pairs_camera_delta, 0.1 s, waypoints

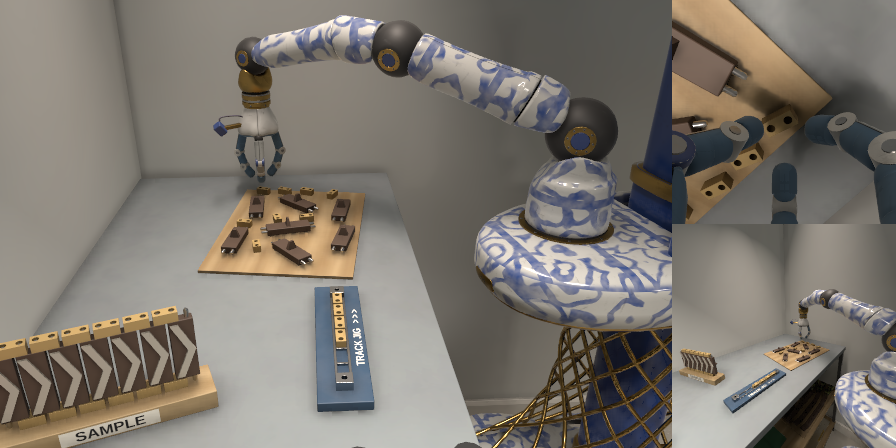R -165 -115 1331, 1 90 43, -12 -42 90, 32, tips 0 -24 147, 21 12 147, -21 12 146. Base. Camera 1375, -1 -90 -43

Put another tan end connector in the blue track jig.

position x=-2 y=+22 z=+11 rotation rx=-0.4 ry=+0.9 rz=-0.1 grip=-1 thumb thumb_x=+0 thumb_y=+1 thumb_z=+0 index index_x=+1 index_y=+1 index_z=+0 middle middle_x=+0 middle_y=+0 middle_z=-1 | base forward=+0 left=-1 turn_left=+0.0
